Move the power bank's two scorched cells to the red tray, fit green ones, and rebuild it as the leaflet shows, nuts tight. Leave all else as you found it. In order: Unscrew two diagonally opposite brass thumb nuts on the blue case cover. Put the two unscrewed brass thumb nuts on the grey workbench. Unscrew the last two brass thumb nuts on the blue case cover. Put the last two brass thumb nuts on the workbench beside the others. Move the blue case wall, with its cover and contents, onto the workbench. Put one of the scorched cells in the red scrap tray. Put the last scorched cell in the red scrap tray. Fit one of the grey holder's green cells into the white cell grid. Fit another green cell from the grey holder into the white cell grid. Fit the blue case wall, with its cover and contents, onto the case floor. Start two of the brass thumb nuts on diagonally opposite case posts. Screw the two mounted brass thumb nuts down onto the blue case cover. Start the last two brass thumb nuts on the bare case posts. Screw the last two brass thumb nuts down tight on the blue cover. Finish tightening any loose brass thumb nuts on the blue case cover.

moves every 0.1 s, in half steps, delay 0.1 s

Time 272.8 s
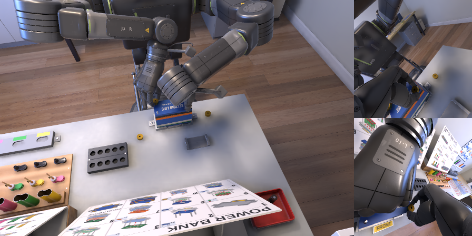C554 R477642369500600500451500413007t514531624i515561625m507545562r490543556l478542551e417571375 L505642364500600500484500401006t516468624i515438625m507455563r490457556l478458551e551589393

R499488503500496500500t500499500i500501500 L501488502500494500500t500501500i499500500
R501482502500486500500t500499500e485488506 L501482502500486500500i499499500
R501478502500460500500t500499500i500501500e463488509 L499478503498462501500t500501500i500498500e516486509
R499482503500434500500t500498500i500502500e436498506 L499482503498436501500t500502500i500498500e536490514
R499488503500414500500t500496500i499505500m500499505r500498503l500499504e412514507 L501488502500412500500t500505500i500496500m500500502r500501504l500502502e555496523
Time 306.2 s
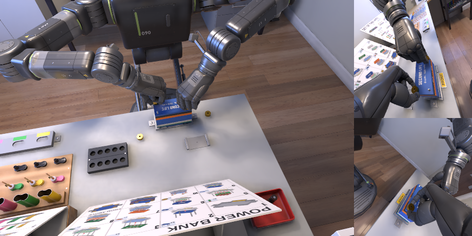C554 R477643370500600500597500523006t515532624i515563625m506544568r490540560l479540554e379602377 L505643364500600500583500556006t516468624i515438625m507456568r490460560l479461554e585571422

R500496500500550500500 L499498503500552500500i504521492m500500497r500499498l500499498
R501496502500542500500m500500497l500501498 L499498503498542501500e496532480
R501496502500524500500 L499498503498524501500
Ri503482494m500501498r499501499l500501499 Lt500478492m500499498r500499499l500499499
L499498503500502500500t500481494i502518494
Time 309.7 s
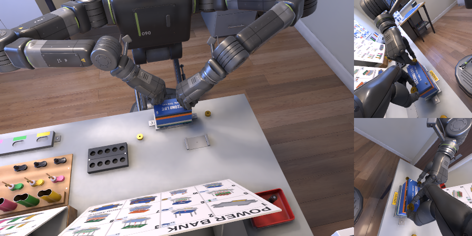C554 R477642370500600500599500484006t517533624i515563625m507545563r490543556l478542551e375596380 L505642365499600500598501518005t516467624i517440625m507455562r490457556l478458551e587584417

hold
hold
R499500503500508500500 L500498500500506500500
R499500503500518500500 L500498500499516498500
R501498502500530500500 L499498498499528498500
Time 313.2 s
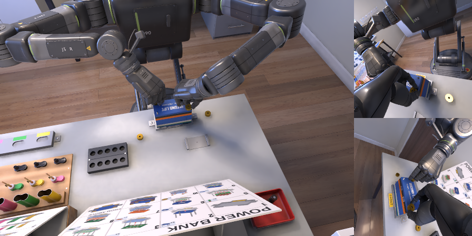C554 R477642369500600500587500451006t514533624i515563625m507545563r490543556l478542551e377592380 L506643365500600500583500444000t518464624i519445623m507455562r490457556l478458551e575593404

Rt506520493
hold
L491496495
Rt505515495i502486495 Lt498487495i502509497
Rt502505499i501495499 Lt499496499i501503499
R500500504t500499500i500501500 Lt499500500i499500500
Rt500499500i500501500 Lt499501500i499499500
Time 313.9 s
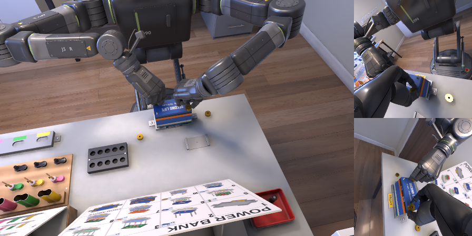C554 R477642369500600500587500451007t513532624i515563625m507545563r490543556l478542551e377592380 L505643365500600500583500444000t519465624i517444623m507455562r490457556l478458551e575593404

Rt500498500i500501500 Lt499501500i499498500
Rt500498500i500502500 L495496498t499501499i500497500
Rt501494500i500504500m500500502r500499501l500499501 Lt497506499i499493500m500500502r500501501l500501501
Ri500506500m500500504r500499502l500500503 Lt495508500i498489501r501503503
Rt501496500m500500506r500498506l501498505 Lt494508500i498488501m500501506r500502506l501502505
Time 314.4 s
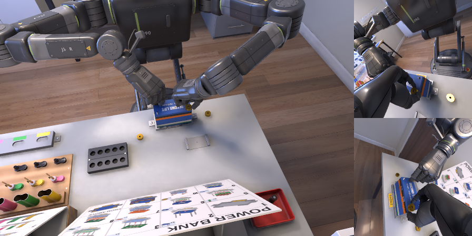C554 R477642369500600500587500451014t514527624i515567625m507545564r490542556l478541552e377592380 L505642364500600500583500444010t519471624i516437624m507455563r490458556l478459551e575592403

Rt501499500i500501500m500500506r500499504l500499503 Lt497504500i499493501m500500506l501501504
Ri500498500m500500505r500497504l501498504 Lt499501501i500500501m499500506r500500503l501502504
Rm500499504r500498503 Lm499500506r500500502l501501503
R501494502m500499503r500499503l501499503 L501494502m500501504r500500502
R501478502 L501474504500498500500m500500502r500500502l500500502e500482504
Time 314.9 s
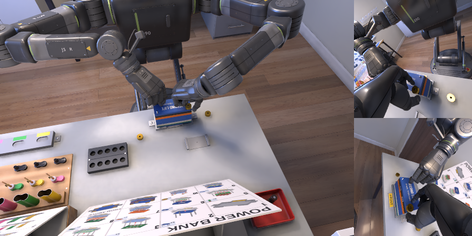C554 R477642370500600500587500451016t515525624i515569625m507544572r490539563l479539558e377592380 L505642364500600500583500444018t514476625i515430625m506456573r490460563l479461557e575592403

R497462499500498500500r500501501 L504456505500492500500m500500501r500500502
R486458482500490500500r500501501l500500501 L520456511500466500500r500500502l500500501
R471464460500480500500r500501501 L537470517500436500500l500499501e566478562
R462478444500472500500r500500501 L547484520500420500500e578478581
R456492434500468500500r500500501 L549494521500416500500e576480588
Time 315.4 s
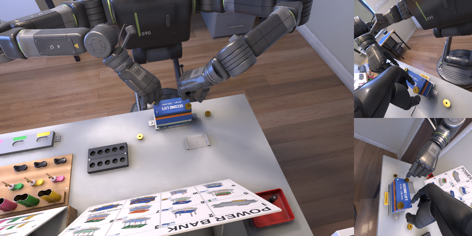C554 R473634364500600500592500460016t515525624i515569625m507543574r490540565l479539560e374590382 L510634366500600500596500473017t514476625i515431625m506457574r490460566l478461559e582587411

R453508432500466500500 L548502522500418500500e564484589
R455522436498468501500 L545508521500418500500e555484588
R468548457498476501500 L541530520500424500500e541488576
R482568477498486501500 L535554518500436500500e529500555
R493576492 L522576511501462502500e516514524
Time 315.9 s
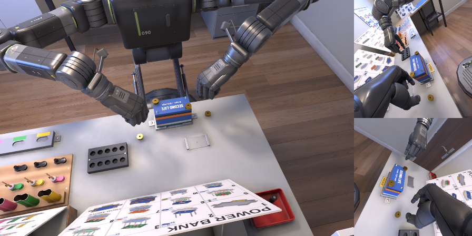C554 R463641349500600500599500484016t515525624i515569625m507543574r490540566l479539560e369598384 L522639371500600500590500543017t514476625i515431625m506457574r490460566l478461559e598582433

R499568496 L508580503
R500552500 L499568503
R499536503 L499548503
R499516503 L499520503
L499506503
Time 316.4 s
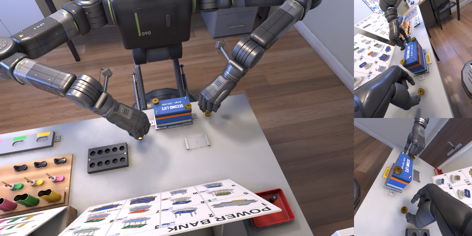C554 R463656348499600500599501485016t515525624i515569625m507543574r490540566l479539560e369605383 L524656372500600500585500553017t514476625i515431625m506457574r490460566l478461559e600587435

hold
hold
hold
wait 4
R500516504e500500500 L498514501
R500532504 L496532500
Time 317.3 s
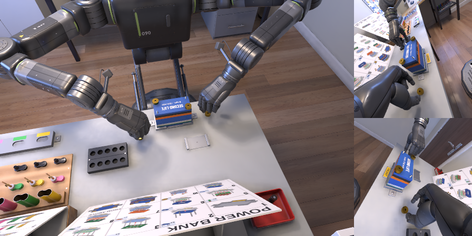C554 R463656348500600500599500485016t515525624i515569625m507543574r490540566l479539560e369605383 L523656372500600500585500553017t514476625i515431625m506457574r490460566l478461559e600588434

R500536504 L496538500
R501530502 L498528501
R501516502 L501514502
R499504503 L501504502
hold
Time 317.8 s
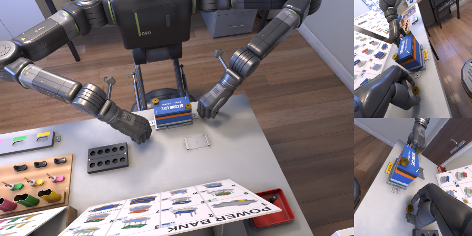C554 R463664348499600500599501485016t515525624i515569625m507543574r490540566l479539560e369608383 L523663372500600500585500552017t514476625i515431625m506457574r490460566l478461559e599590432

hold
Rt501502500i500499500 Lt501495500i500503500
Rt501504500i500496500 Lt501493500i500505500
Rt500504500 Lt500493500i500506500
R501498502t500504500i500496500 Lt500494500i500506500
Rt500504500i500496500 Lt500494500i501506500
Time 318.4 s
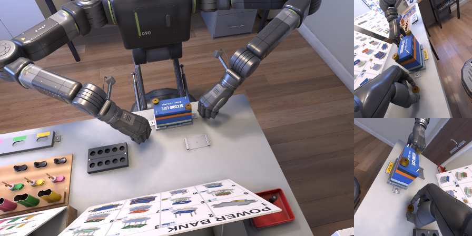C554 R463664348499600500599500485011t515528624i515566625m507543574r490540566l479539560e369608383 L523664372500600500585500553009t515470625i515435626m506457574r490460566l478461559e599590432

Rt500504500i500496500 Lt501494498i501506498
Rt500499500i500498500 Lt501486495i502514495m500500498r500500498l501500498
Rt500507498i501493498r500500499l500500499 Lt502478491i503521491m500500497r500500497
Rt501516495i502485495m500500497r500500497l501500497 Lt502476491i503522492m500500497r500500497l501500497
Rt502523492i503479492 Li504522492m500500497r500500497
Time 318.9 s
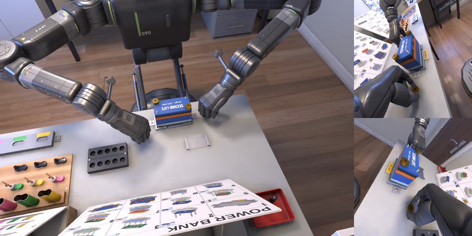C554 R463664348499600500599500485008t515530624i515563625m507543574r490540566l479539560e369608383 L523664372500600500585500553006t515468624i515438625m506456572r490460564l479461558e599590432

Rt502521492m500500497r500500497l501501497 Lm500500497r500500497l500500498
Rt502521492i504479492m500500497r500500497l501500497 Lt503477491i504522491m500500497r500500497l500500498
R498500501m500500497r500500497l500500498 L499500503m500500497r500500497l500499498
Rm500500497r500500497l500500498
Lm500500497r500499498l500499498
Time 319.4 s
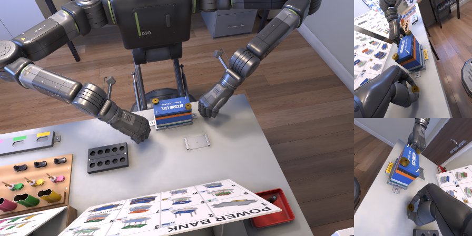C554 R463664348499600500599500485005t515533624i516562625m507544569r490540561l479539555e369608383 L523664372500600500585500553005t514467624i515438625m506456568r490460560l479460554e599590432

R501500502t502520493m500500497r500501497l500501498 L500500500
R501498502 L500498500m500500497r500499498l500499498
R499486503m500500497l500501498 L499486503e498488501
R499466503m500501498r499501499 L499472503
R499438503 L499452503t504477491m500499499r500499499
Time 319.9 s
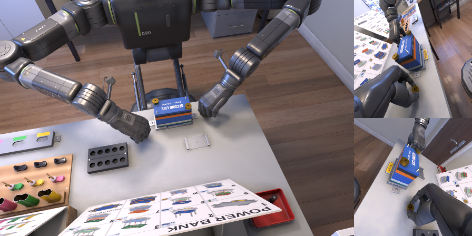C554 R463663348499600500599501485005t515533624i517562625m507544565r491541557l479540552e369608383 L523663372500600500585500553005t514467624i515438625m506456564r490459557l478459552e599590432

R501416502e499462503 L499436503
R501402502t503521493m500501499r500502499l500501499 L499420503
R501400504500494500500 L499412503t503477492r499498499
R513416510502470499500 L494412502500492500500
R525432518502442499500 L486418503500482500500e488452513
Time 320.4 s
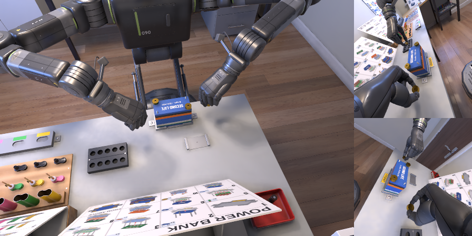C554 R463642349500600499599500487006t515533624i517562625m507545563r490543556l478541551e369599384 L523646372500600500585500553006t515467624i515438625m507455563r490458556l478458551e600584436

R533460523500426500500e558496462 L472440505500464500500e473428509
R531482524500424500500e564502461 L459466506500446500500e460416501
R531494524500426500500e569506463 L452482509499438498500e449416490
R529498523500428500500e571508467 L452492510500438500500e451442474
R529500523500430500500e576506469 L454498510500438500500e457472457
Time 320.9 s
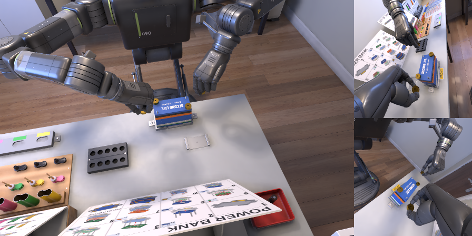C554 R470633354500600500589500545006t516533624i517562625m507545562r490543556l478542551e383599375 L515633373500600500561500579006t515467624i515438625m507455563r490457556l478458551e592567437

R531500524500430500500e579506472 L454500508500438500500e452484444
R533500523500428500500e583504475 L453500506498438501500
R525498518500444500500e567500484 L461498505498452501500
R513496512500466500500 L476496505498468501500
R505498507500486500500 L489496504501484502500
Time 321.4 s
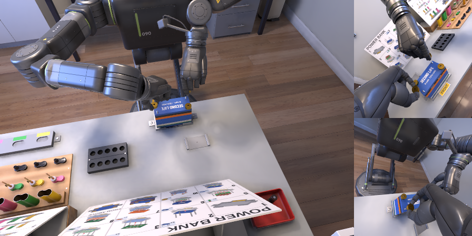C554 R478633359501600500546499589006t516533624i517562625m507545562r490543556l478542551e403600368 L504633374501600499514501599006t515467624i515438625m507455563r490457556l478458551e577558426

hold
hold
Rt504521492
hold
hold
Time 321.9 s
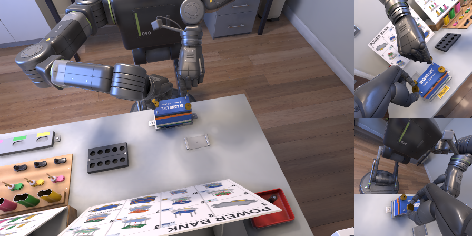C554 R479633360501600500541499591006t516533624i517562625m507545562r490543556l478542551e405600368 L502633375500600500507500600006t515467624i515438625m507455563r490457556l478458551e575557424

hold
hold
hold
R501514502 L501516502
R501530502 L503532503
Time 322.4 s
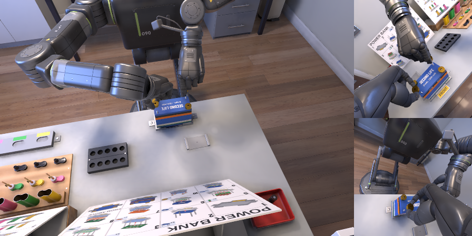C554 R479633360501600500541499591006t518533624i517562625m507545562r490543556l478542551e405600368 L502633375500600500507500600006t515467624i515438625m507455563r490457556l478458551e575557424

R501534502500498500500 L503534503
R501522502 L501522502
R501514502t501520492 L499514503
R499510503 L499510503
R499508503 L501508502
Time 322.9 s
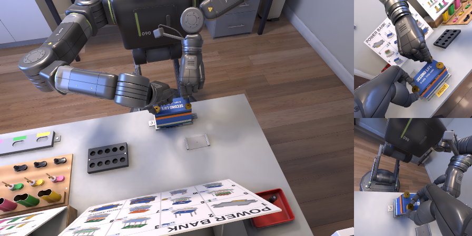C554 R479640360501600500540499592006t518533624i517562625m507545562r490543556l478542551e405604368 L503640375500600500507500600006t515467624i515438625m507455563r490457556l478458551e575560421

R501508502 L501508502
R501504502
L499502503
hold
hold
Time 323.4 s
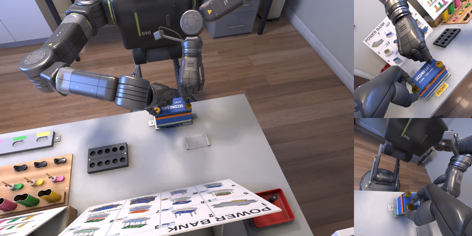C554 R479642360501600500540499592006t517532624i517562625m507545562r490543556l478542551e405604368 L503642375500600499507501600006t515467624i515438625m507455563r490457556l478458551e575561420

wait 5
R497500503498506501500t501519493i502480492 L498502501500506500500t503478492i503520492
R495500504498514501500t501518494i502481493 L496500500500514500500t503479493i503519493
R496500501500526500500i502482493e473494507 L496500500500526500500t503480493i503518494
R496500501500538500500t502517494i503483494 L498500501500538500500i503517494
R496500501500554500500i503484494 L498502501500554500500t503481493
R498502501500566500500t502517495 L496502501500566500500e538522524
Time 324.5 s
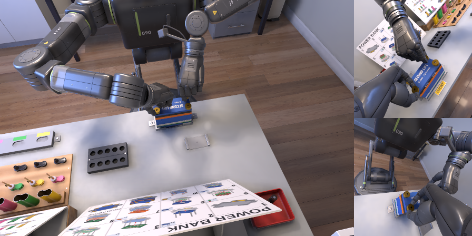C554 R479642360500600500555500583006t516532624i515562625m507545562r490543556l478542551e400603369 L503642375500600499524500597006t515468625i515438625m507455563r490457556l478458551e579563422

R498500501500570500500t502516495 L496502501500570500500t503481494
R496500501500570500500i502484495e442488521 L496500501500570500500i503516494
R496500501499570498500 L498500501500570500500e535560497
R498500501499570498500 L498500501500570500500
R498500501500570500500 L499500503501570502500
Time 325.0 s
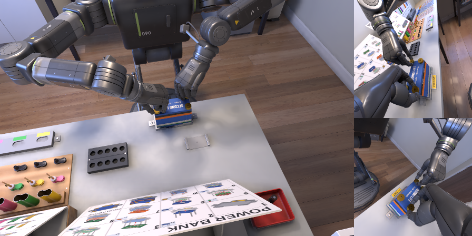C554 R479642360500600500593500536006t515532624i515562625m507545562r490543556l478542551e385601374 L503642374501600500575500566006t515468625i516439625m507455563r490457556l478458551e587571425

R498500501500572500500e467470520 L497500503501574502500
R498500501500572500500 L497502503500574500500
R498500501499572498500 L497502503500574500500
R499500503499572498500e497462510 L497500503500574500500
R499500503500572500500 L499500503502574499500
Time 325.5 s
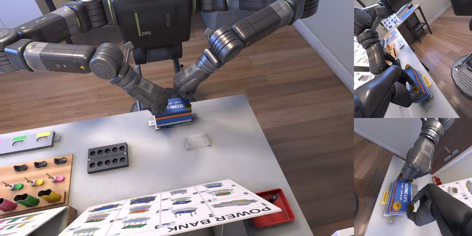C554 R479642360500600500596500473006t516532624i515562625m507545562r490543556l478542551e378594378 L503642374501600499600500508006t516468625i516438625m507455563r490457556l478458551e589587418

R499500503501574502500 L499500503502574499500e462526453
R498502501500572500500 L499502503503572501500
R498500501498572501500 L499500503500572500500e451516453
R499500503498574501500 L499500503500574500500
R499500503501572502500e563474481 L499500503500574500500e444504458
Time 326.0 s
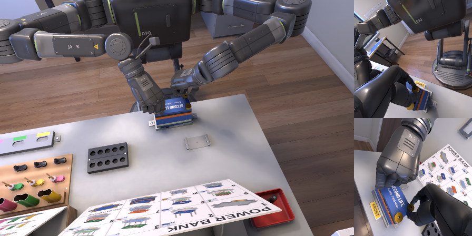C554 R479642360501600500560500420006t516532624i515562625m507545562r490543556l478542551e384586377 L503642374500600499584500446006t516467625i516438625m507455563r490457556l478458551e580594407

R500500500501572502500 L500500504502572499500
R498500501501562502500 L500500504501562497500
R499500503500548500500 L499500503499548498500e461492479
R499500503501530502500 L501500502499528498500
Lt501482494
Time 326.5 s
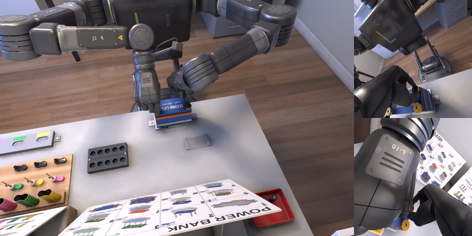C554 R479642360501600500507500400007t516532624i515562625m507545562r490543556l478542551e399581373 L502642374500600500541500409006t516467625i516438625m507455563r490457556l478458551e568594399

L501500502500502500500
hold
Rt500514496i502486495 Lt501485495i502514496
Rt500506499i501494499 Lt501494498i501506498
R498496501t500499500i500501500 L501496502t500501500i500499500
R499492503500494500500 L501490502500494500500t500501500
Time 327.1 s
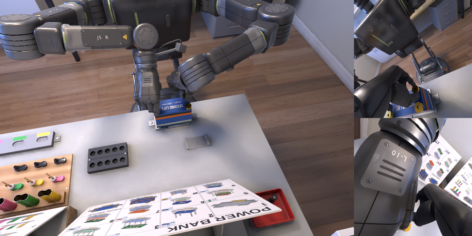C554 R479642360500600500502500400008t516531624i515562625m507545562r490543556l478542551e401581373 L502642374500600500536500407007t516468624i516437625m507455563r490457556l478458551e566593398

R499486503500488500500t500499500i500502500 L501484502500488500500t500501500i500499500
R501480502500466500500t500498500i500502500e466496512 L499482503500466500500t500502500i500498500e524488516
R501480502500440500500t500497500i500503500e442506517 L499482503500440500500t500504500i500497500e542484529
R499486503500418500500i500503500m500499504r500499504l500499503e422522521 L501486502500418500500t500505500m500501504r500502504l501502502e558484541
R499492503500404500500t499498500m500498507e420536521 L501490502500406500500m500501506l501502503e569488554
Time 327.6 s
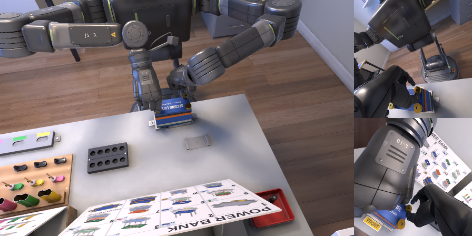C554 R479638360500600500533500406013t516528624i515566625m507545563r490543556l478541551e394580375 L502638374500600500564500423013t515472625i516433625m507455563r490457556l478458551e571591401

R499494503499404498500m500498507r500498507l501498506e431538521 L501494502498404501500m500500506r500502507l500502506e566486557
R500496500499408498500t499499500m500498504l501499503 L501496502498408501500m500500503r500500504
R500498500499412498500m499499503r500501503 L501498502499412503500m500500502r500500504l501501503e543472554
R500498500501412497500r500500502l500500502 L499498503499414503500m500500502l501500502
R500498500502414499500m500500502r500500502e505564485 L499498503498416501500m500500502r500500502e523448551
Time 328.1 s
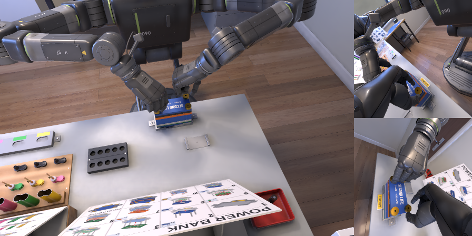C554 R478638360499600500592500462014t515526624i515567625m506542571r490541563l479540556e379589379 L503638374501600500600499496015t515474625i516432625m507456570r490459563l479461558e586586416

R501498502500418500500m500501502r500499502e523578476 L499498503498418501500m500500502r500500502l500500501
R499500503499422498500l500500502 L499496503499422503500m500500502l500500501e490424540
R498500501499426498500 L499498503501428502500m500500502r500501501e473412535
R500498500500430500500m500501501 L499498503500432500500m500500502
R501498502500434500500m500501501 L499498503500434500500e457428515
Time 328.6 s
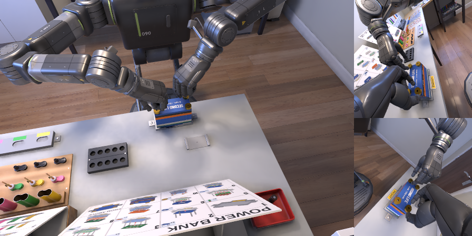C554 R478638360500600500595500531014t515526624i516568626m506543573r490540566l478539559e383603374 L503638374500600500579500561015t515474625i516432625m507456573r490460566l479461560e587568427

R499498503500436500500 L499498503500434500500e471466499
R501498502498432501500 L501498502500430500500i499500500e485502480
R501500502498420501500e573498479 L500498500500418500500e480514461
R501498502498406501500 L500498500498404501500
R500498500498398501500e595486483 L498496501498398501500
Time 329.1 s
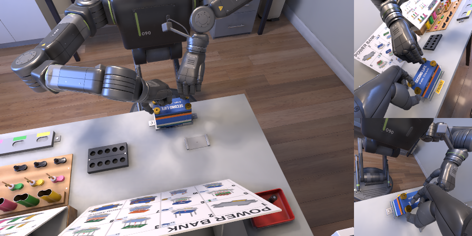C554 R479638360501600500556500583015t515526624i516568626m506544574r490540566l478539560e398605369 L503638374500600500524500597015t515474625i515432625m507456574r490460566l479461560e579560425

R499500503501398502500e591464489 L497498503500398500500
R499500503499408503500e577444497 L497500503500406500500
R499504503498426501500e557446503 L499506503499424498500
R501508502498448501500e539458506 L498510501499448498500
R501514502500468500500e527472504 L499516503502466499500
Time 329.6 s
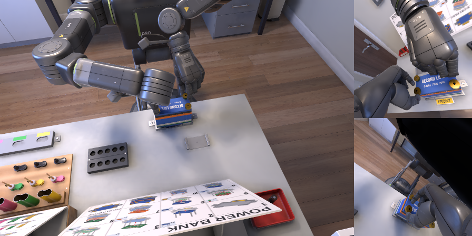C554 R479639360500600500480500598015t515526624i516568626m506544574r490540566l478539560e418596367 L502639374500600499448501585015t515474625i515432625m507456574r490460566l479461560e558553415

R500516500500484500500e514484503 L501516502502482499500
R500512500500492500500e507494501 L501512502500492500500
R499506503
L499500503
hold
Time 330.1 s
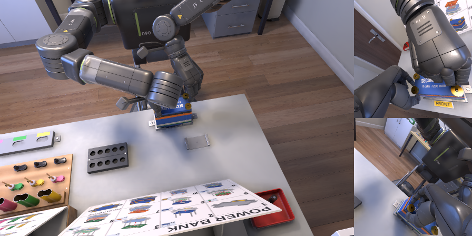C554 R479642360500600500468500595015t515526624i516568626m506544574r490540566l478539560e421592368 L503642374500600499438501578015t515474625i515432625m507456574r490460566l479461560e552553412

hold
R500498500498504501500t500503500i500497500 L501498502500504500500t500496500i500504500
R500498500498506501500t500505500i500495500 L501498502502506499500t500494500i501505500
R501498502500506500500t500505500i500495500 L501498502502506499500i501505500
R499498503500508500500t500504500 L499498503500508500500t499495500i500505500
R501498502500510500500t499500500 L499498503498510501500t500501500i500505500
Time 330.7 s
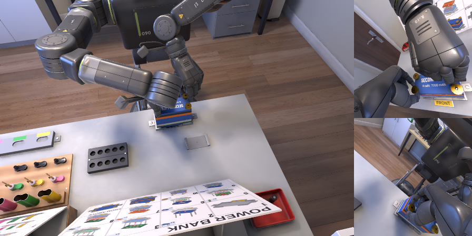C554 R479642360500600500471500596009t515530624i516564626m506544574r490540566l478539560e421592368 L503642374500600500440500580009t515470625i516436626m507456574r490460566l479461560e553554412

R501498502500514500500t500506498i501492498m500500499l501500499 L501498502500516500500t500495499i500505499
R501498502500528500500t501512496i502486495m500500497r500500497l501500497 L501500502500528500500t501489496i502511496m500500498r500500498l500499498
R499498503500542500500t502517495i503482494e468500500 L499500503500542500500t501482494i503516494m500500497r500500497l501500497
R499498503499558498500t501510497i501488496m500500497r500500497l501500497 L499498503500558500500t501482494i503516494m500500497r500500497l501499497e556512521
R498498501499570498500t502511497m500500497r500500497l501500498 L499498503500570500500i503517494m500500497r500500497l501499497
